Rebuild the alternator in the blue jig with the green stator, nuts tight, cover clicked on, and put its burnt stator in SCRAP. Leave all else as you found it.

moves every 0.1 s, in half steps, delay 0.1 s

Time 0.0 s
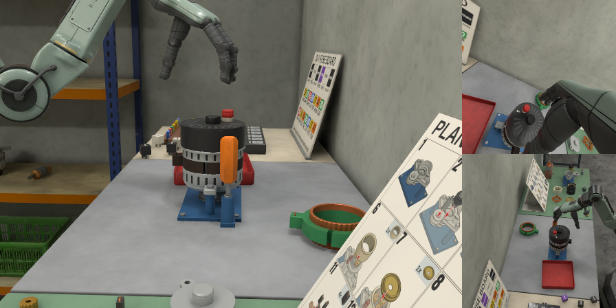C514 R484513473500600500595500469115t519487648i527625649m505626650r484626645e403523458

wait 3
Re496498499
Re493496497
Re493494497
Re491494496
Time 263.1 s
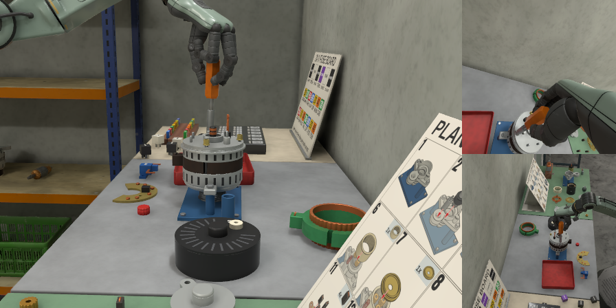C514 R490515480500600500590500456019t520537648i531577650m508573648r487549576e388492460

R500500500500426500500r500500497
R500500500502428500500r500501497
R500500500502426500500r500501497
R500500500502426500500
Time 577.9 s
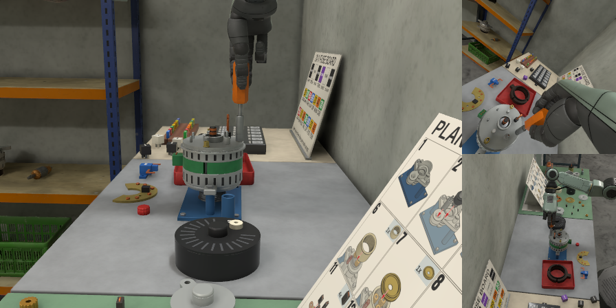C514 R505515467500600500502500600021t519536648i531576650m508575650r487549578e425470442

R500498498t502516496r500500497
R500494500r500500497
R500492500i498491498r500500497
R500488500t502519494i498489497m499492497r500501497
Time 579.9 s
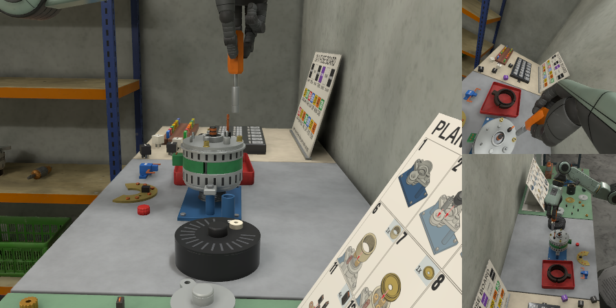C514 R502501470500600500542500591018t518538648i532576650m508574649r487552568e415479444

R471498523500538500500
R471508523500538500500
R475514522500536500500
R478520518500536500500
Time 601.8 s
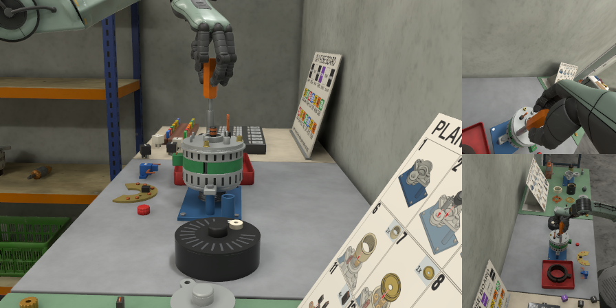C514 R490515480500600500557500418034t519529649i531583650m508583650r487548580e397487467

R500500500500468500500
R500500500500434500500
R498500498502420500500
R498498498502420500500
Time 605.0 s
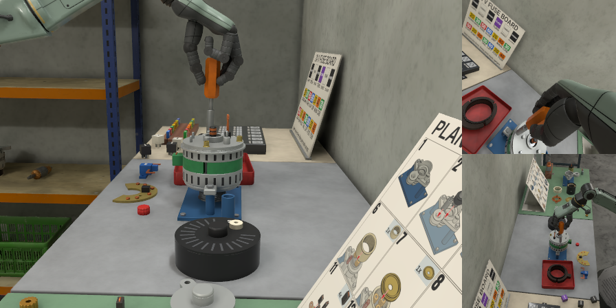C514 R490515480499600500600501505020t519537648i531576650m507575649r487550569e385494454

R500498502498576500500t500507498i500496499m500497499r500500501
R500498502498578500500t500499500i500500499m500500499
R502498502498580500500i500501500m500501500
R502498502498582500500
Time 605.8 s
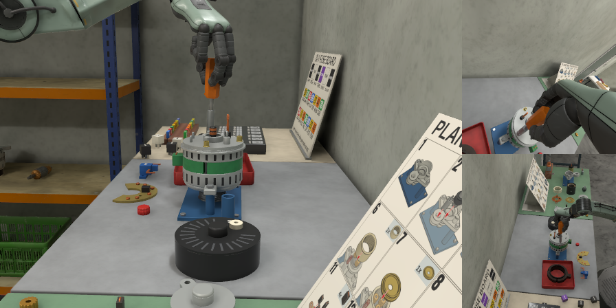C514 R491515480500600500557500418025t519534648i531579650m508578650r487550569e397487467

R498500498500424500500i500502500r500499507
R498498500500420500500r500499506
R500500500500422500500r500500504
R500500500500424498500r500500503
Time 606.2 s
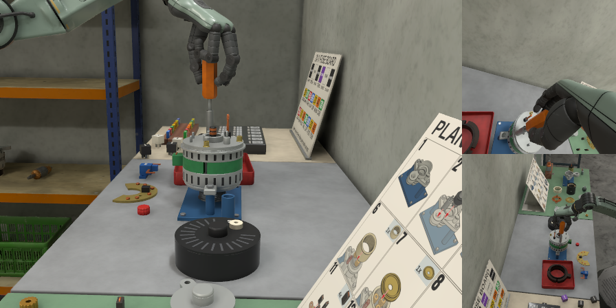C514 R490515480499600500589501454034t519530648i531583650m508582650r487548577e389492460

R500500500502426498500m501501500
R500500500502426500500
R500500500502426500500
R500500500502428498500
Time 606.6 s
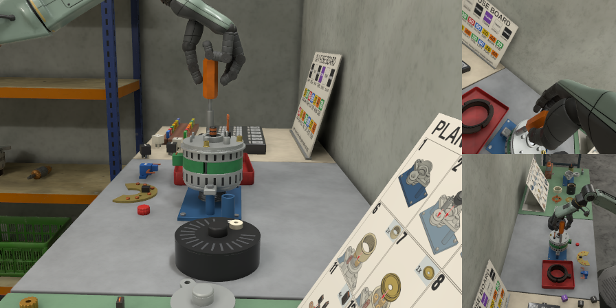C514 R490515480499600500600501509034t519529648i531583650m508583650r487548579e385494454

R500500500502428498500
R500500500500426500500
R502500498500424500500
R502500498502422500500
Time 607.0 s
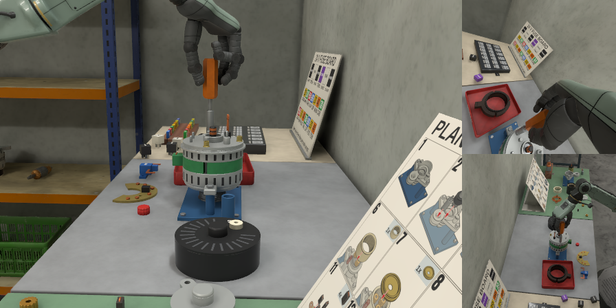C514 R490515480500600499580500560035t519529648i531583650m509583650r487548579e391492450

R500500500502420502500
R500498500500418502500t500502500i500496500m500497500
R500498500500416502500t500506500i500494500m500494500
R500498500502430502500t500509500i500494500m500491500
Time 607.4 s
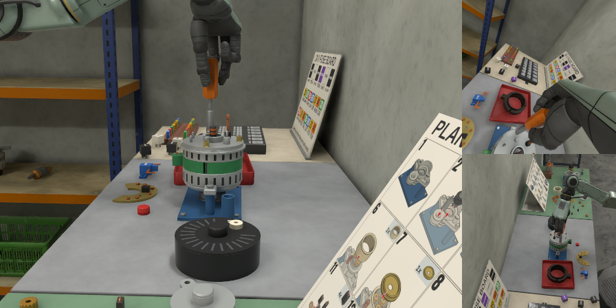C514 R490515480500600499531500595033t519530648i531582650m509582650r487548579e404486448

R500498500502462500500t500504500i500494500m500495500
R500500500500504500500t500498500i500499500m500495500
R498500500500548502500t501504499i499496499m499499499r500500499
R496500499500574502500t502512497i499494498m499496498r500500497
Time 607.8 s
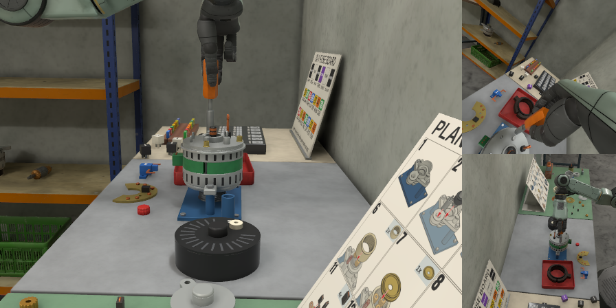C514 R491515480500600500503500600022t519534649i531576651m509574650r487549579e412481448

R498500500500584500500t503518495i499492497m499495497r500500496
R500500502500584498500i499491497
R500498502500580498500t502516496i498489497m500494498r500500497
R500498502498576500500r500500497
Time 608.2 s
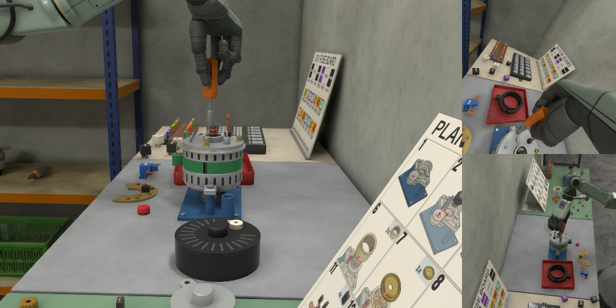C514 R490515480499600500558500581018t519537648i531576650m508573648r487549576e397489448

R500498502498574500500t503515496r500500497
R500500500500574498500r500501497
R500500500500572498500
R500498502498572500500r500501497
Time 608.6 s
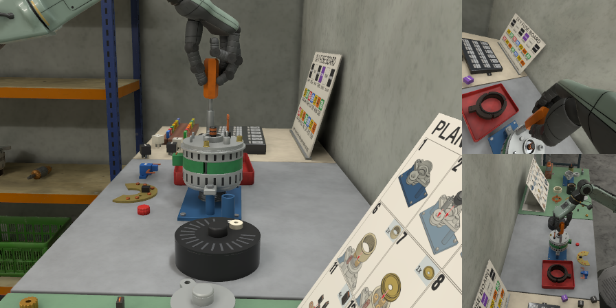C514 R490515480499600501593500537018t518537648i531576650m508572649r487549572e387493452

R502500502498572500500
R502500502498572500500r500501497
R500498502498574500500
R502500502498578500500
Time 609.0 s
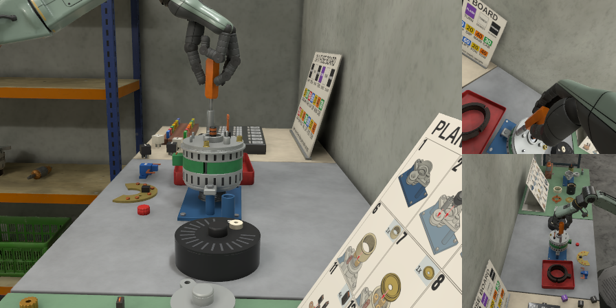C514 R490515480500600501598501483018t519537648i531576650m508572649r487550569e385493456

R502500500498580500500t502510498i499493498m500497499r500501500
R502500500498580500500t500502500i500498500m500499500r500500501
R502498502498572500500t500499500i500501500m500501500
R500498502500542502500
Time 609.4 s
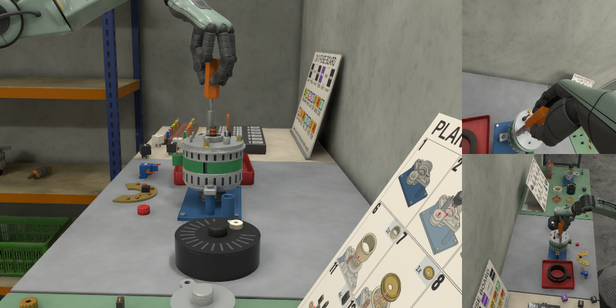C514 R490515480501600501572500430019t518536648i531576651m508572649r487551568e393490464

R500500500500514502500i500501500m500501500
Rt501499500i500501500m500501500
Rt501497500i500504500m500504500
Rt501493500i500506499m500508500r500499504
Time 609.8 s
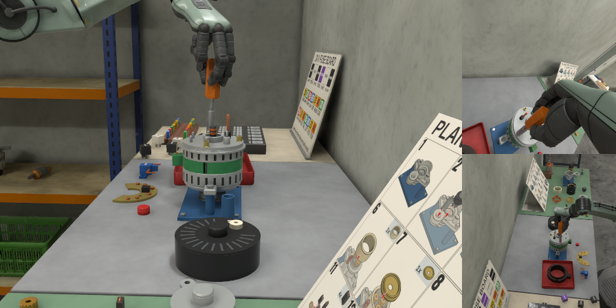C514 R491515480500600500557500418022t518535648i531578651m508574649r487551568e397487467

R500500502i500504499r500499506
R500502502t501497501m500505501r500499507
Rr500499506
Rt500501500r500499505
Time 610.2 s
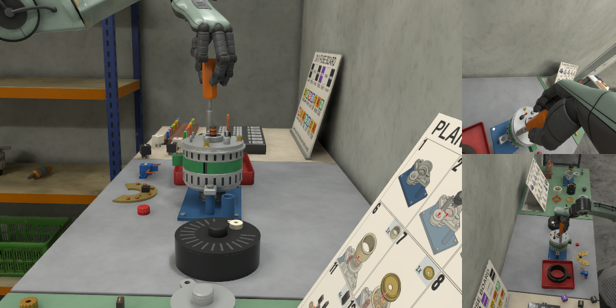C514 R491515480500600500557500418035t519529649i531583650m508582649r487549574e397487467

hold
hold
hold
hold
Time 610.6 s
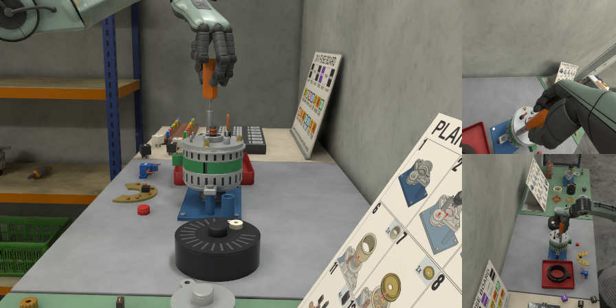C514 R490515480500600500557500418034t519530649i531583650m508583650r487548579e397487467

hold
hold
hold
hold
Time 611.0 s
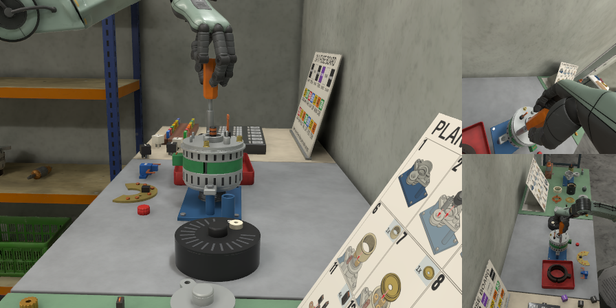C514 R490515480500600500557500418034t519530649i531583650m508583650r487548579e397487467

hold
R500500500500468500500
R500500500500434500500
R498498498500422500500
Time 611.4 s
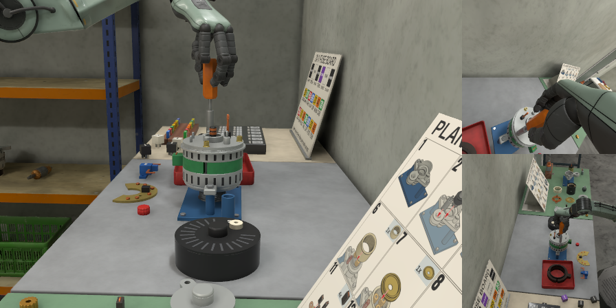C514 R491516480500600500565500424034t519530649i531583650m508583650r487548579e395488466

R500498498500420498500
R500500500500422498500
R500500500502424498500
R502498500502426500500
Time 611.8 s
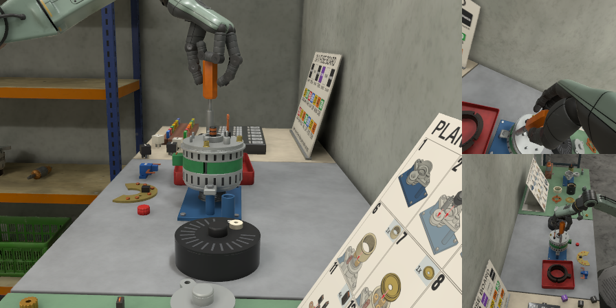C514 R490516480500600499596500473034t519530649i531583650m508583650r487548579e386493458

R500498500500428500500
R500500500502430498500
R500500500502430498500
R500498498502430500500
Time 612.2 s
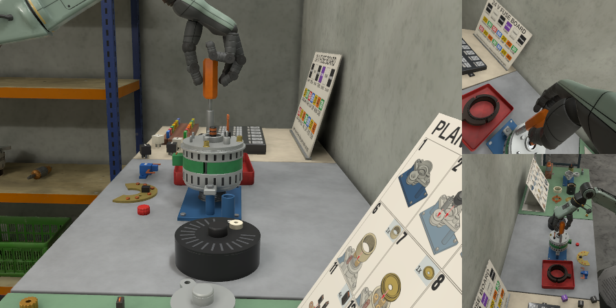C514 R490516480500600499596500528034t519530649i531583650m508583650r487548579e386493453

R502500498502426500500
R502500500502424500500
R500500500500420500500
R500498500500420500500t500502500i500499500m500498500
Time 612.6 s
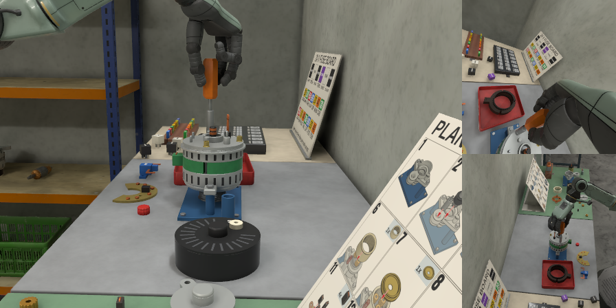C514 R490516480500600500567500574034t519530649i531583650m508583650r487548579e394491449

R500498498502420502500t500505500i500495500m500495500
R500498500502426502500t500509500i500492500m500495500
R502498500500454500500t500504500m500495500
R502498500500490500500t500501500i500501500m500495500
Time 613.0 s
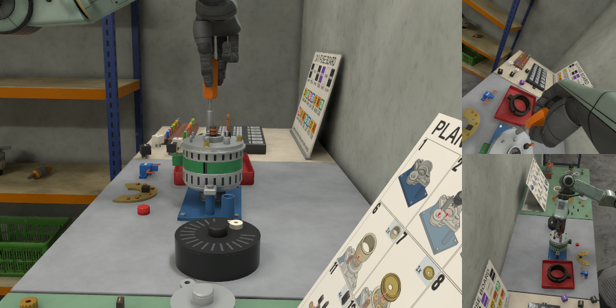C514 R490516480500600500514500599025t519534649i531578650m508578650r487548579e409483448

R498500500500534502500t501503499i499498499m500498499
R498500500500568502500t501511497i499495499m500497498r500500498
R498500500500580500500t502517495i499492498m500495497r500500496
R498500500500580498500t502518495i499491498m500493497
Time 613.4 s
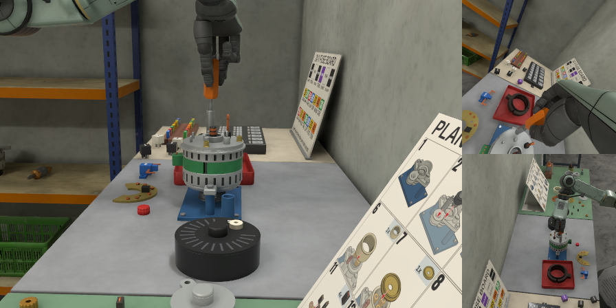C514 R491516480499600500532500595022t519536648i531577650m508576650r487548579e405486448

R500498502500580498500r500500496
R500498502500578500500r500500497
R500498502498574500500r500500497
R500498500498572500500i498491497r500501497
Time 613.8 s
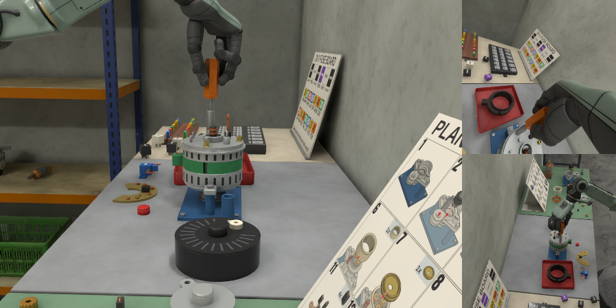C514 R490516480499600501580500560020t519537648i531577650m508576649r487549574e391492450

R500500500498572498500
R500500502498570498500r500501497
R500498502500570500500
R502498500500572500500r500501498
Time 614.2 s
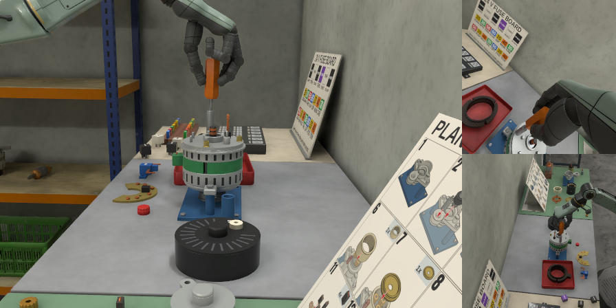C514 R490516480500600500600500509020t518537648i531577650m508576649r487550570e385494454

R502498500498574500500t502510497i499494498m500495498
R500498502498576500500t501502500i500499500m500499500r500500501
R500498502498578500500t500499500i500501500m500501500
R502500502498578500500
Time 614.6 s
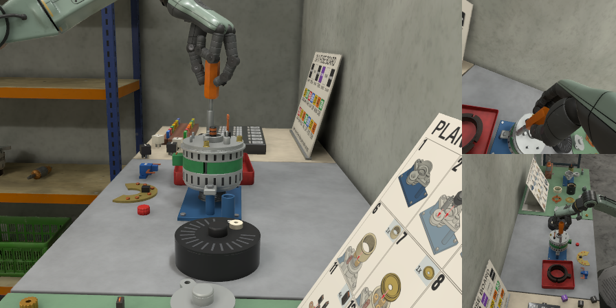C514 R490516480500600501589500455021t518536648i531577650m508576649r487550569e388492460

R502500502498572502500i500501500m500501500
R500498500500546502500t500499500i500501500m500501500
R500498500500508502500t500496500i500504500m500504500
R498500500500466502500t501494500i500504500m500505500r500499504
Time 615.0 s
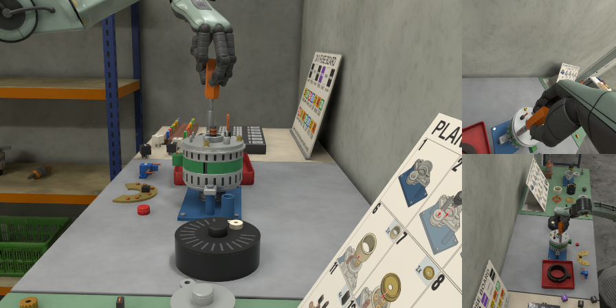C514 R491516480501600500557500418024t518535648i531579650m508578650r487550570e396487467

R498500498500436500500r500499506
R498498498500422500500t501498500r500499507
R500500500500418500500r500499505
R500502500500422498500r500500504
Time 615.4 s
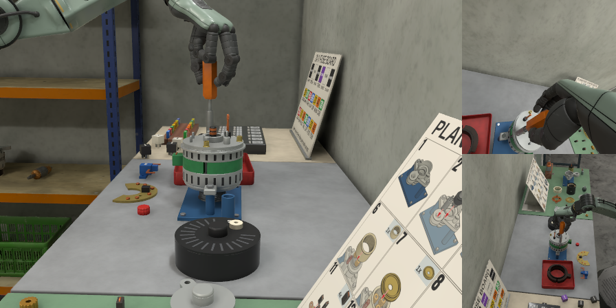C514 R490515480499600500585501447034t519530648i531583650m508582650r487549576e390491461

R500500500500426498500
R500498500500426500500
R500500500502428500500
R500500500502430500500
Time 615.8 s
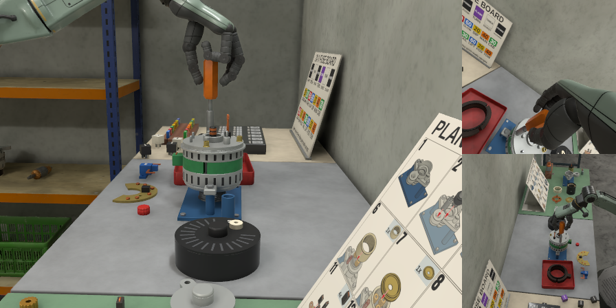C514 R491515480500600499600500502034t519530648i531583650m508583650r487549579e385494455

R500500500502430500500
R500500500502428500500
R500500500502426500500
R500500498502422500500
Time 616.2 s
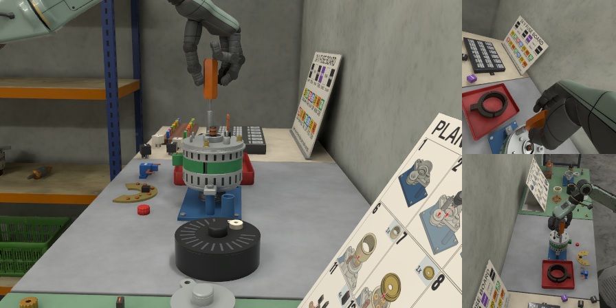C514 R490516480500600499585500553034t519530648i531583650m508583650r487549580e389492451

R502500498502420500500
R502500500500420500500t500502500i500497500m500498500
R500498500500420500500t500505500i500494500m500494500
R500498500502428502500t500508500m500491500
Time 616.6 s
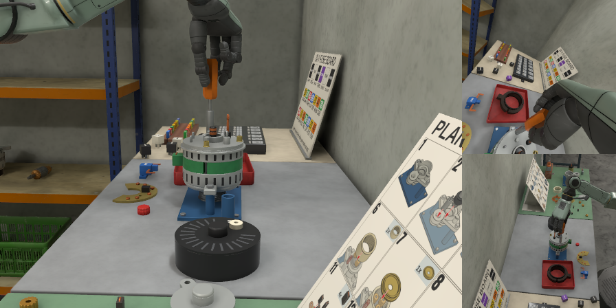C514 R491516480501600500540500592033t519530648i531582650m508582650r487549580e402487448

R500498500502456502500t500504500i500495500m500495500
R500498500500494502500t501499500i500499500
R498500500500538502500t501505499i499496499m500498499r500500499
R498500500500570500500t502513497i499493498m500495498r500500496
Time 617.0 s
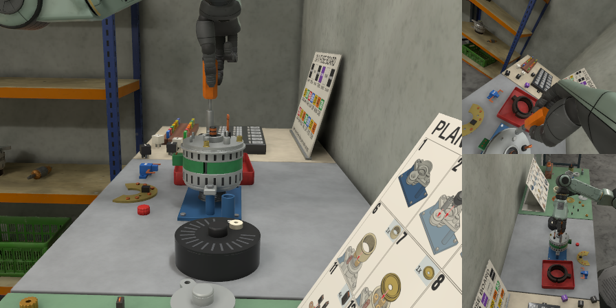C514 R491515480500600500509500600024t519534649i531578650m508575650r487549580e411482448

R498500500500580500500t502518495i499491497m499494497
R498500502500582500500t502515495r500500496
R500500502498580498500t503516496i498489497m500494498r500500497
R500498500498578498500r500500497
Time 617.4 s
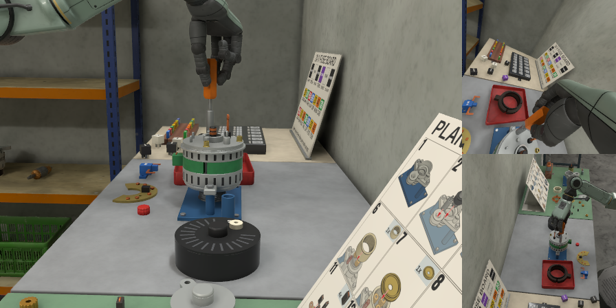C514 R490516480499600500561500580018t518538648i531577650m508573648r487549575e397490449

R500498502500574500500r500500497
R500498502500572500500r500501497
R500498500498570498500
R502500502498570498500t504515496r500501497
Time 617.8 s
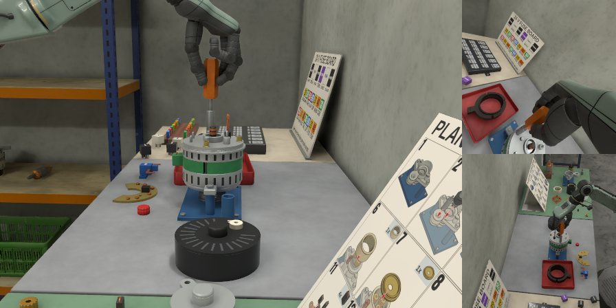C514 R490516480499600500594501534018t518538648i531577650m508572649r487549571e387493452

R500500502500572500500
R500498502500574500500
R502500500498574500500t505515496r499502499
R502500502498574500500
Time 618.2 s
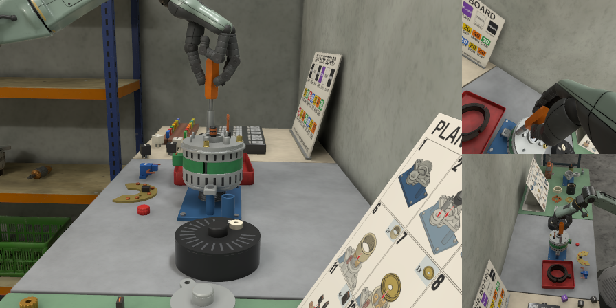C514 R490516480500600501598501480018t518538648i531577650m508572649r487550568e385493456

R502498502498576500500t503510497i499492498m500497499r500501500
R500500502498580502500t500502500i500498500m500499500r501499500
R500498502498572502500t499500500i500501500m500501500r501498501
R502498500498540500500t500499500
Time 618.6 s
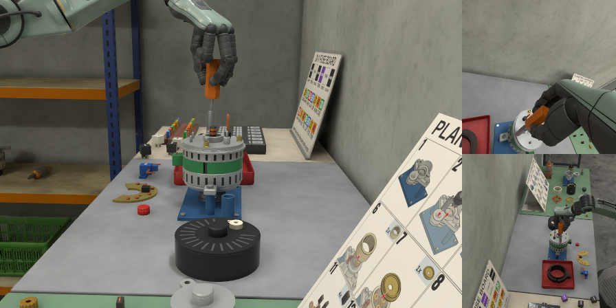C514 R490516480500600501571500430019t518537648i531577651m508572649r487552568e393489464

R500500500500512500500i500501500m500501500
Rt501499500i500501500m500501500
Rt501497500i500504500m500504500
Rt501494500i500505499m500508500r500499504
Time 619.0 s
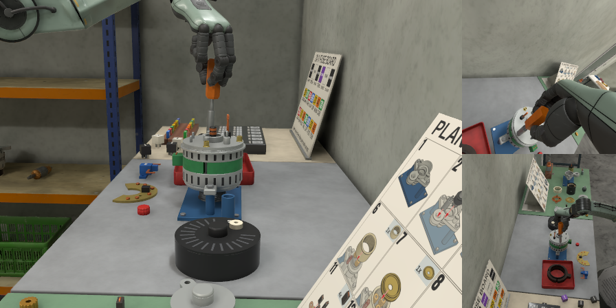C514 R490515480500600500557500418022t518535648i531579651m508574649r487550569e397487467

R502500500t501495500r500499507
Ri499501500m500505501r500499507
Rr499499506
hold
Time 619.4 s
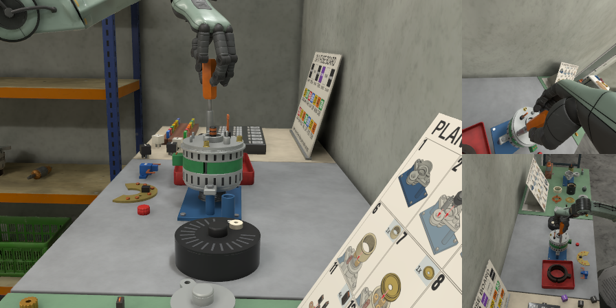C514 R491515480500600500557500418034t519530648i531583650m508582649r487549575e397487467

Rr500500503
hold
hold
hold
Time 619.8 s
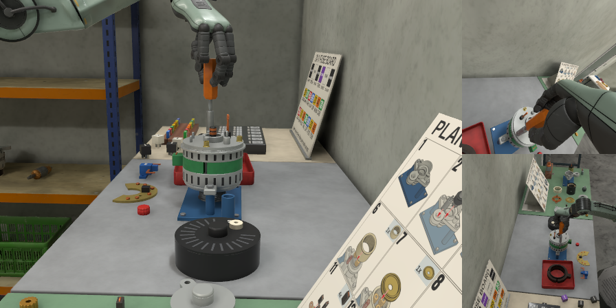C514 R491515480500600500557500418034t519530648i530583650m508583650r487548579e397487467

hold
hold
hold
hold
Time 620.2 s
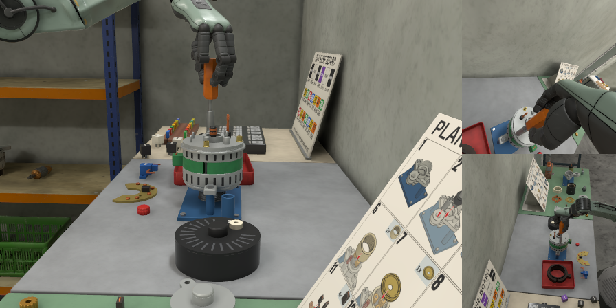C514 R491515480500600500557500418034t519530648i530583650m508583650r487548580e397487467

hold
hold
hold
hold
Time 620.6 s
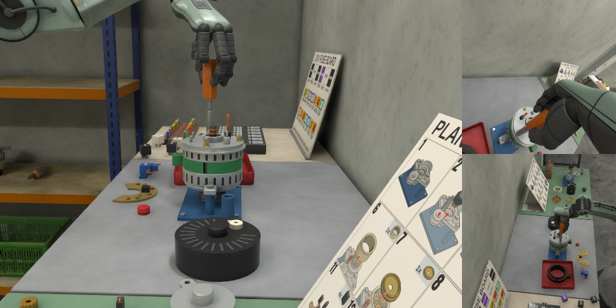C514 R491515480500600500557500418034t519530648i530583650m508583650r487548580e397487467

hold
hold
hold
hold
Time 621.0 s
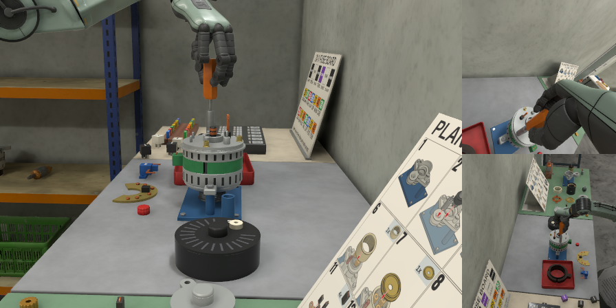C514 R491515480500600500557500418034t519530648i530583650m508583650r487548580e397487467

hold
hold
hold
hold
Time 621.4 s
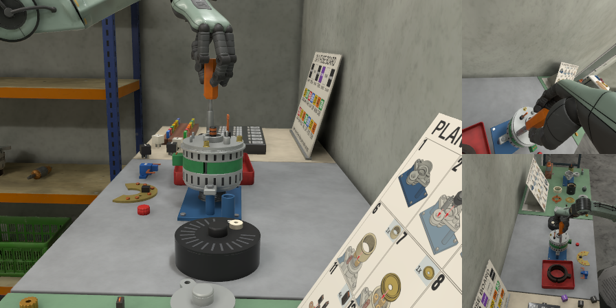C514 R491515480500600500557500418034t519530648i530583650m508583650r487548580e397487467

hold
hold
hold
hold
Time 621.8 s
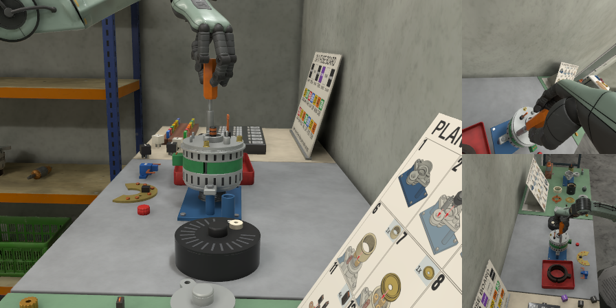C514 R491515480500600500557500418034t519530648i530583650m508583650r487548580e397487467

R500500500500468500500
R500500500500436500500
R498500498500424500500
R498498500500422500500
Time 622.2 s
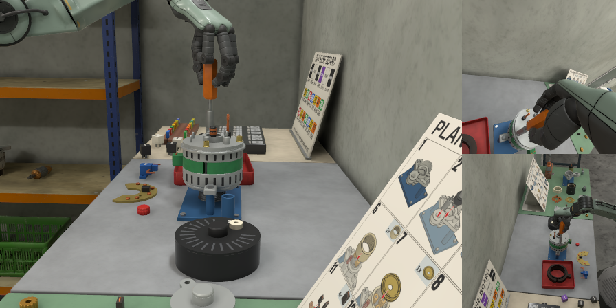C514 R491516480500600500575500434034t519530648i530583650m508583650r487548580e392490464

R500500500500422498500
R502500500500424498500
R500500500502426498500
R500498500502428498500
